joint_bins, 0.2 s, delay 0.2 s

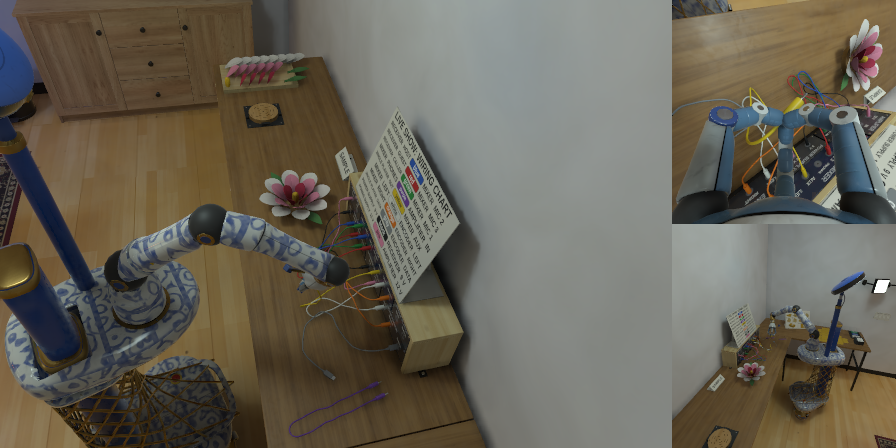R joints 38 43 3 79 29 81 -72, 513 -174 214, 3 59 -80, 89 35 30, 1, tips 0 -9 133, 6 3 129, -7 7 133. Torso joints 590. Base. Camera 66 -951 1430, 38 56 -74, 86 -51 5

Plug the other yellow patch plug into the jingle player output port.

132 123 125 137 139 115 140 0 128 128 128 128 128 128 128 128 128 128 128 128 128
